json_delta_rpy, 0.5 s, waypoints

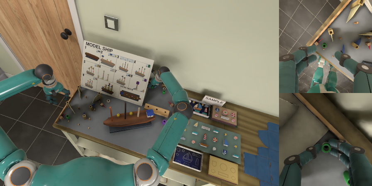R 702 -330 836, 25 14 -96, 47 -88 -1, 15, tips 0 -17 145, 12 15 147, -12 16 146. L 487 220 984, 1 0 -100, 35 -94 0, 40, tips 0 29 146, 12 -28 147, -12 -27 147. Base. Camera -24 -144 1839, 55 -8 -83, -2 -100 8

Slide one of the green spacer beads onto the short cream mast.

{"right": {"position": {"x": 0.0, "y": 0.0, "z": 0.1}, "grip": 0.00, "thumb": {"thumb_x": 0.0, "thumb_y": 10.0, "thumb_z": -3.7}, "index": {"index_x": 0.0, "index_y": -8.1, "index_z": -2.6}, "middle": {"middle_x": 0.0, "middle_y": -6.9, "middle_z": -1.8}}, "left": {"grip": 0.32, "thumb": {"thumb_x": 0.0, "thumb_y": -0.2, "thumb_z": -0.3}, "index": {"index_x": 0.0, "index_y": 0.3, "index_z": -0.4}, "middle": {"middle_x": 0.0, "middle_y": 0.3, "middle_z": -0.4}}, "base": {"forward": 0.0, "left": -0.1, "turn_left": 0.0}}
